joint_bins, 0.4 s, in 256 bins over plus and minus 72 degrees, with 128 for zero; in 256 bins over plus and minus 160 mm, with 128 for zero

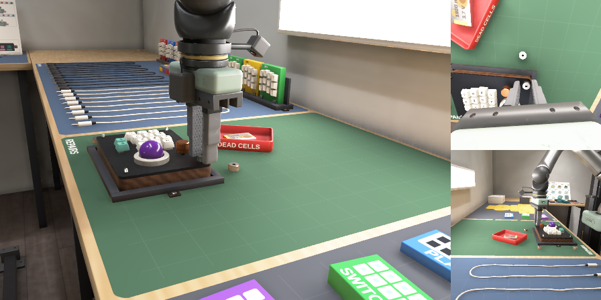R joints 114 44 52 113 -48 48 -136, 173 -453 45, 0 0 -100, -98 -19 0, 24. Torso joints 482. Base. Camera -315 -247 235, 84 -42 -34, -43 -90 3

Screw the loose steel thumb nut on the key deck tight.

126 126 125 128 131 126 138 0 128 128 128 128
